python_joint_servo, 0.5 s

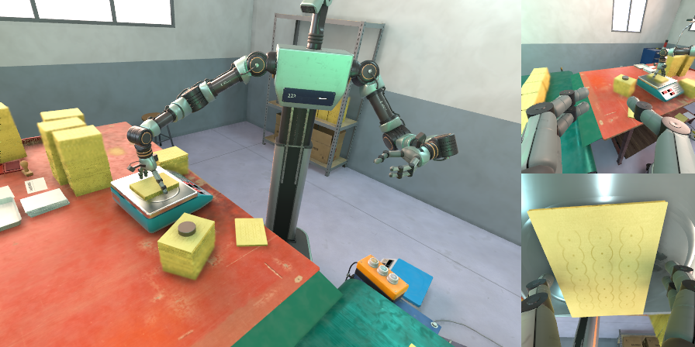R joints 3 57 59 62 -84 102, 347 -644 903, -11 9 -99, -63 -78 0, 126, tips 0 -85 140, 12 84 140, -12 84 141. L joints 20 34 93 102 -75 28, 575 209 1200, 35 -91 -24, -93 -36 0, 54, tips 0 36 146, 12 -35 146, -12 -35 147. Torso joints 846. Camera 1373 -211 1591, -87 2 -50, -2 100 9
right.servo_j([0.053, 1.000, 1.035, 1.077, -1.473, 1.787])
right.gripper.move(0.126)
right.move_thumb(0.000, -0.085, 0.140)
right.move_index(0.012, 0.084, 0.140)
right.move_middle(-0.012, 0.084, 0.141)
left.servo_j([0.355, 0.587, 1.629, 1.783, -1.310, 0.497])
left.gripper.move(0.054)
left.move_thumb(0.000, 0.036, 0.146)
left.move_index(0.012, -0.035, 0.146)
left.move_middle(-0.012, -0.035, 0.147)
torso.move(0.846)

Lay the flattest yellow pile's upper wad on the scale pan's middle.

right.servo_j([-0.050, 1.119, 1.233, 1.199, -1.472, 1.920])
right.move_thumb(0.000, -0.086, 0.140)
right.move_index(0.012, 0.085, 0.140)
left.gripper.move(0.053)
